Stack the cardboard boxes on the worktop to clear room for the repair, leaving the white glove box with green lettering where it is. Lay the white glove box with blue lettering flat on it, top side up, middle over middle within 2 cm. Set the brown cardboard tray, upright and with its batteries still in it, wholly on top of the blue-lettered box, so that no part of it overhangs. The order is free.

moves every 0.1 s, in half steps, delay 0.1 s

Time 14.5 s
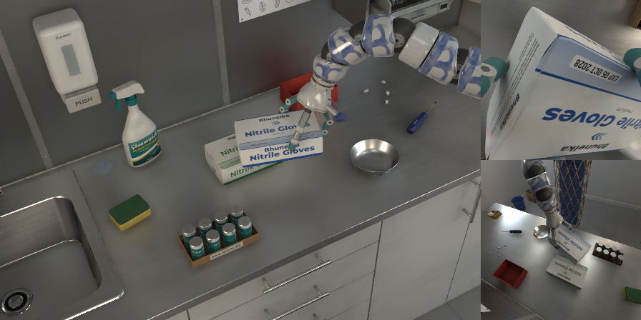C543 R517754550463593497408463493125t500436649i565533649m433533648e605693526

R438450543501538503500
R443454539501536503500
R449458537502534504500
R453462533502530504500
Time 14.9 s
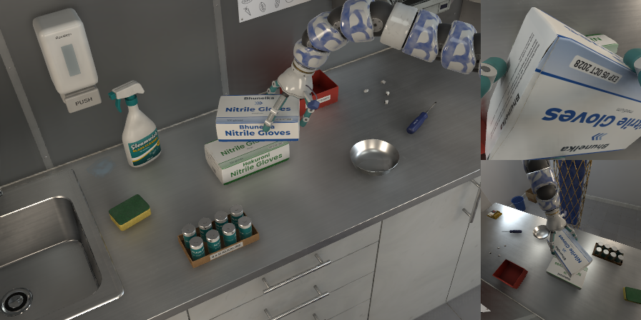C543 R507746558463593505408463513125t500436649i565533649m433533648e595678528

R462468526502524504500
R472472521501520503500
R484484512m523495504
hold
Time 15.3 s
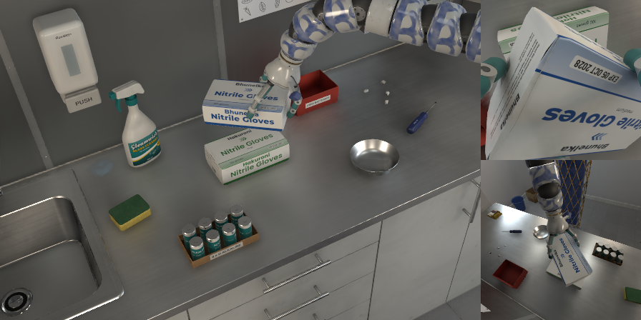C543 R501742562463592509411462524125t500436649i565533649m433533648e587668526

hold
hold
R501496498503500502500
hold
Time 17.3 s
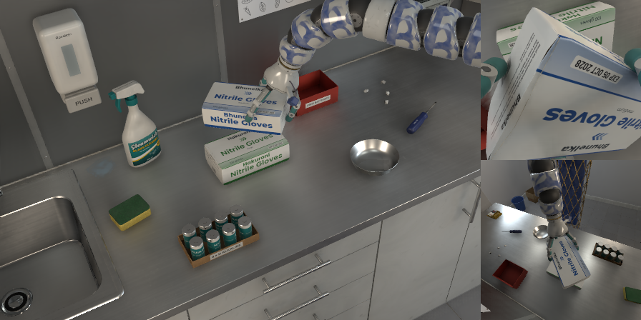C543 R501748562463592511411462525125t500437649i566534649m434534648e587672526

R501498498
hold
hold
hold
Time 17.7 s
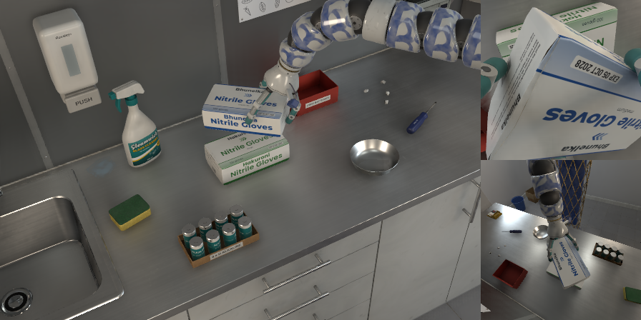C543 R501748562463592511411461525125t500437649i565534649m434534648e587672526

hold
Ri476496504
hold
Ri476496503
hold
Ri476495503
Rm524495504
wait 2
R502496497
Re499520497
Re499534495
Re496548491
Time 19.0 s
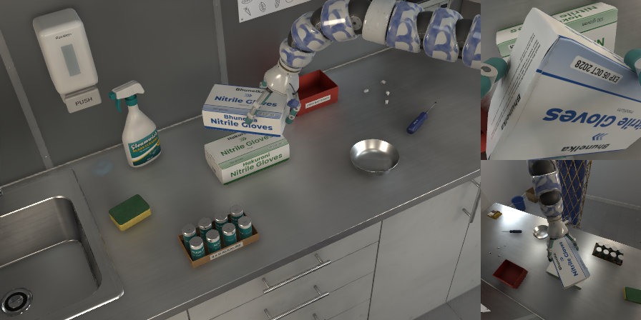C543 R501748562463592511411461525125t500437649i565534649m434534648e587672526

Re498562487
Re496570484
Re493572480
Re495552485
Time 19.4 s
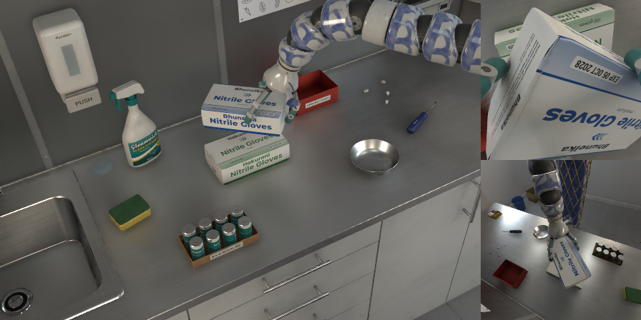C543 R500747562463592510411461525125t500437649i565534649m434534648e586680524

Re495520493
Ri475496504
R502496497
hold
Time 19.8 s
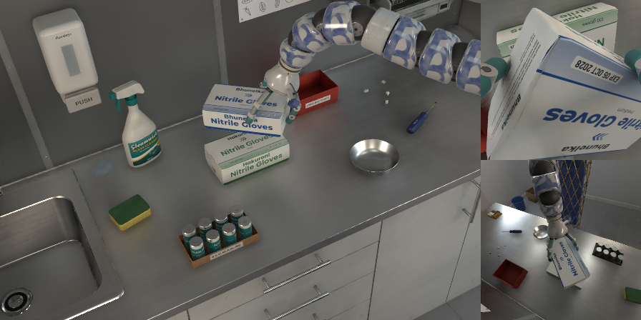C543 R501748562463592511411461525125t500437649i565534649m434534648e586682522

hold
Rm524495504
hold
R503498499
R503508499
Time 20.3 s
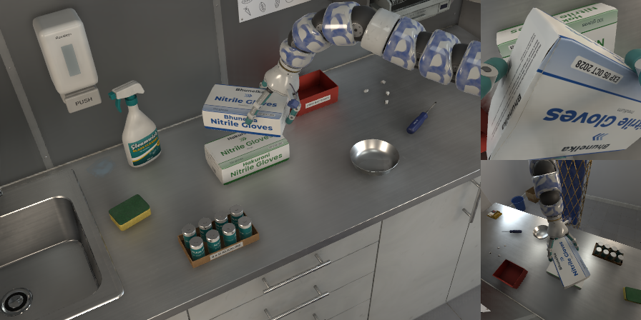C543 R501748562463592511411461524125t500437649i565534649m434534648e586683522

R501526498t500506501e500516504
R501528498e498520503
R502522497e498526503
R503512499e499528502
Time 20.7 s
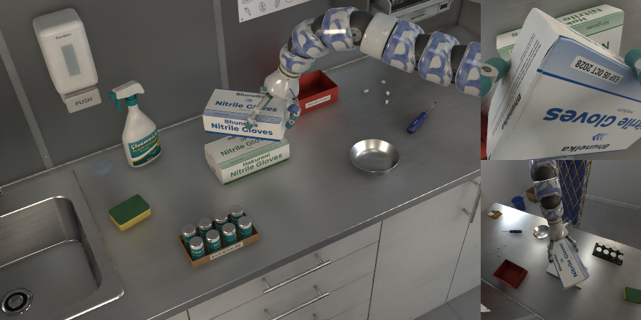C543 R501752562463592511411462525125t500437650i565534649m434534648e586684522

R502516497e500524504
Re498520503
R502512497e498520503
R501508498e500516504
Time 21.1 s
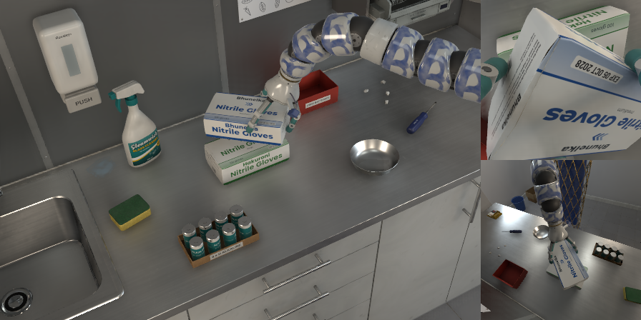C543 R501756562463592511411461525125t500437650i565534649m434534648e586689522

R503510499t500506500e498520503
R503512499e498520503
R503512499e498524503
R501518498m524496504e498524503
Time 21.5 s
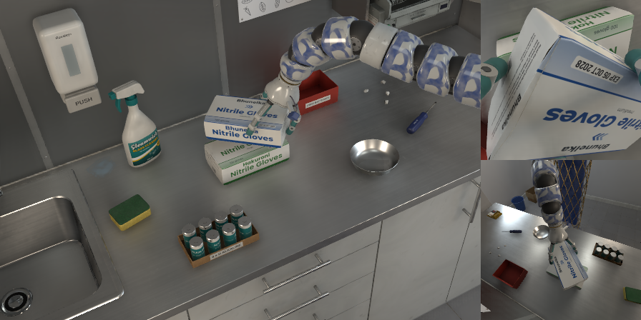C543 R501758562463592511411461525125t500437649i565534649m434534648e586691522

R501520498e500522504
R502516497e498522503
R502508497e498518503
R502504497e498516503
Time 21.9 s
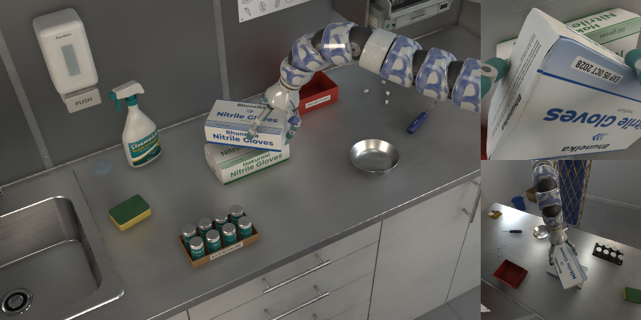C543 R501762562463592511411462525125t500437649i565534649m434535648e586695522

R501506498e498514503
R501510498e499512506
R501508498e499510506
R501504498e500508504
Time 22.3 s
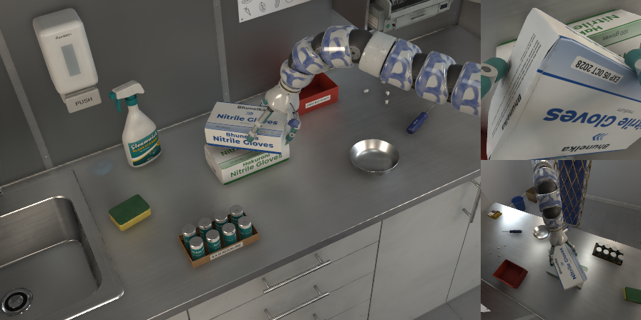C543 R501764562463592511411462525125t500437649i565534649m434535648e586696522

R501500498e500508504
R503504499e499518502
R503508499e499522502
R503510499e499522502
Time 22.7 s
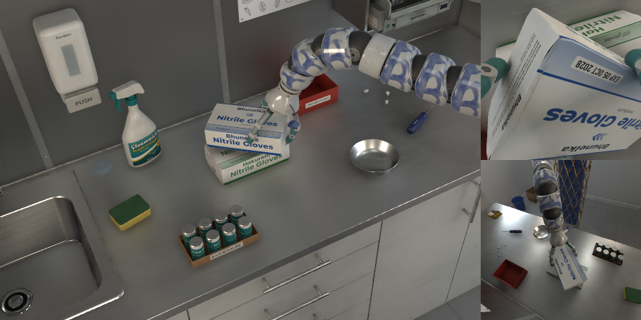C543 R501765562463592511411461525125t500437649i565534649m434535648e586698522

Re498514503
Re498508503
Re500504504
Re500504504
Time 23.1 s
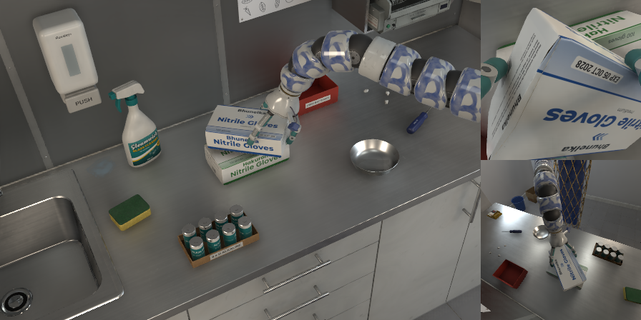C543 R501766562463592511411461525125t500437649i565534649m434535648e586700522

Re500502504
Re498502503
hold
R502496497
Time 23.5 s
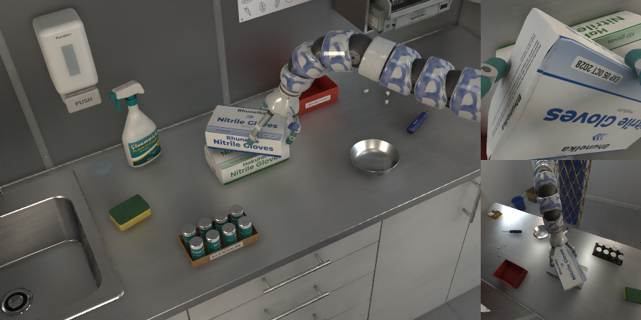C543 R501766562463592511411461525125t500437649i565534649m434535648e586699522

R502502497e501510503
R501510494501500503500e499518502
R500516493e502522501
R500514493e500522500
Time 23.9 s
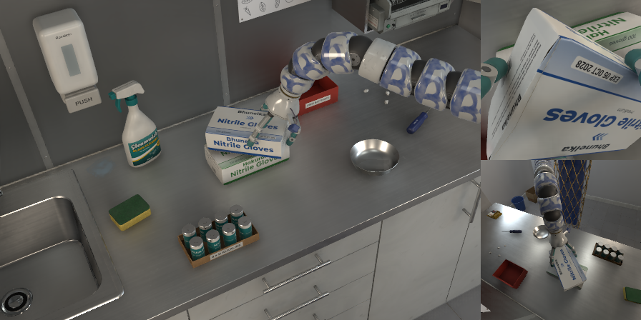C543 R501768562463592511411461525125t500437649i565534649m434535648e586701522

R501510494e497516501
Re499508502
Re498504503
Rt500505501e497504505
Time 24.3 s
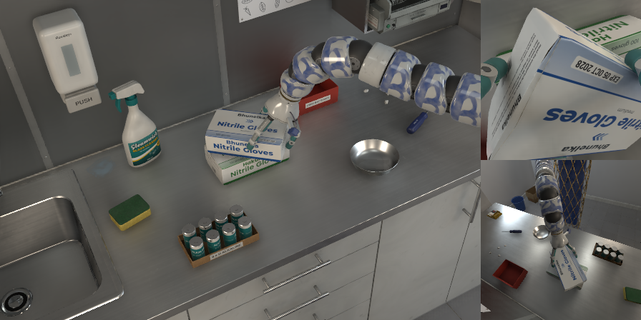C543 R501770561462592511411461525125t500437649i565535649m434535648e586703521

Re500504504
Re495502504
hold
Ri474496503
